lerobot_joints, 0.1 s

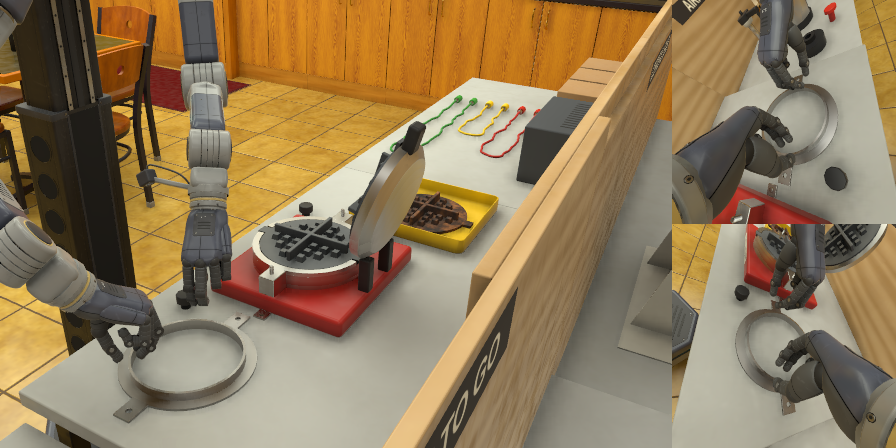R joints 80 47 -86 58 90 -67 -91, 426 -395 858, 0 0 -100, 50 87 0, 16, tips 15 31 124, 24 62 125, 6 62 125, -10 40 66, -22 39 60. L joints -47 35 -4 48 9 -46 -12, 432 -236 870, 0 1 -100, -53 85 1, 16, tips 15 -32 124, 24 -62 126, 6 -63 125, -10 -40 66, -22 -39 60. Torso joints 735. Base. Camera 1051 -922 1484, -42 78 -47, 87 49 3
{"right_j1.pos": 79.7, "right_j2.pos": 47.1, "right_j3.pos": -85.5, "right_j4.pos": 57.7, "right_j5.pos": 89.6, "right_j6.pos": -67.5, "right_j7.pos": -91.2, "right_grip.pos": 17, "right_thumb_x.pos": 14.7, "right_thumb_y.pos": 31.1, "right_thumb_z.pos": 124.0, "right_index_x.pos": 23.8, "right_index_y.pos": 62.4, "right_index_z.pos": 124.9, "right_middle_x.pos": 6.2, "right_middle_y.pos": 62.3, "right_middle_z.pos": 125.4, "right_ring_x.pos": -10.2, "right_ring_y.pos": 39.8, "right_ring_z.pos": 66.3, "right_little_x.pos": -21.6, "right_little_y.pos": 38.6, "right_little_z.pos": 59.8, "left_j1.pos": -46.6, "left_j2.pos": 35.1, "left_j3.pos": -4.0, "left_j4.pos": 47.5, "left_j5.pos": 8.9, "left_j6.pos": -46.3, "left_j7.pos": -11.6, "left_grip.pos": 16, "left_thumb_x.pos": 14.9, "left_thumb_y.pos": -31.5, "left_thumb_z.pos": 124.3, "left_index_x.pos": 23.9, "left_index_y.pos": -62.1, "left_index_z.pos": 125.7, "left_middle_x.pos": 6.2, "left_middle_y.pos": -62.6, "left_middle_z.pos": 125.1, "left_ring_x.pos": -9.7, "left_ring_y.pos": -40.2, "left_ring_z.pos": 66.1, "left_little_x.pos": -21.7, "left_little_y.pos": -39.3, "left_little_z.pos": 59.7, "t1.pos": 734.7, "forward.pos": 0.0, "left.pos": 0.0, "turn_left.pos": 0.0}

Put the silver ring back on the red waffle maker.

{"right_j1.pos": 79.4, "right_j2.pos": 47.0, "right_j3.pos": -85.4, "right_j4.pos": 57.5, "right_j5.pos": 89.6, "right_j6.pos": -67.4, "right_j7.pos": -91.3, "right_grip.pos": 17, "right_thumb_x.pos": 14.7, "right_thumb_y.pos": 30.7, "right_thumb_z.pos": 124.1, "right_index_x.pos": 24.0, "right_index_y.pos": 62.4, "right_index_z.pos": 124.9, "right_middle_x.pos": 6.1, "right_middle_y.pos": 62.3, "right_middle_z.pos": 125.3, "right_ring_x.pos": -10.2, "right_ring_y.pos": 39.8, "right_ring_z.pos": 66.2, "right_little_x.pos": -21.4, "right_little_y.pos": 38.6, "right_little_z.pos": 59.9, "left_j1.pos": -46.8, "left_j2.pos": 35.6, "left_j3.pos": -4.3, "left_j4.pos": 44.4, "left_j5.pos": 11.3, "left_j6.pos": -43.4, "left_j7.pos": -14.7, "left_grip.pos": 16, "left_thumb_x.pos": 14.9, "left_thumb_y.pos": -31.4, "left_thumb_z.pos": 124.4, "left_index_x.pos": 24.0, "left_index_y.pos": -62.2, "left_index_z.pos": 124.9, "left_middle_x.pos": 6.2, "left_middle_y.pos": -62.0, "left_middle_z.pos": 125.2, "left_ring_x.pos": -9.8, "left_ring_y.pos": -40.2, "left_ring_z.pos": 66.1, "left_little_x.pos": -21.0, "left_little_y.pos": -39.4, "left_little_z.pos": 59.5, "t1.pos": 734.7, "forward.pos": -0.1, "left.pos": 0.0, "turn_left.pos": 0.0}
